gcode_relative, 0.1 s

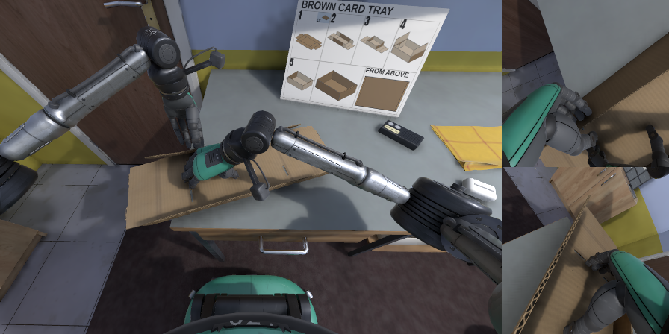R 413 99 795, 25 8 -96, -23 97 2, 96, tips 15 -11 122, 21 106 124, 4 106 125, -13 107 121, -28 104 102. L 491 139 852, -59 -17 -79, -76 -22 62, 27, tips 15 -26 125, 21 -69 126, 4 -68 125, -12 -68 121, -27 -71 109. Base. Head 0 44. Camera 165 0 1218, 57 0 -82, 0 -100 0

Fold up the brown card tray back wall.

T1 G91 G1 X0.0 Y0.0 Z0.0 A0.0 B0.0 C0.0 S87.9
T2 G91 G1 X5.2 Y2.3 Z2.9 A0.0 B-0.6 C0.1 S30.9
T2 M100 (thumb) -0.9 3.3 0.0
T2 M100 (index) 0.0 -3.3 0.1
T2 M100 (middle) 0.0 -3.4 -1.0
T2 M100 (ring) 0.0 -3.3 -1.0
T2 M100 (little) 0.0 -3.3 -1.0
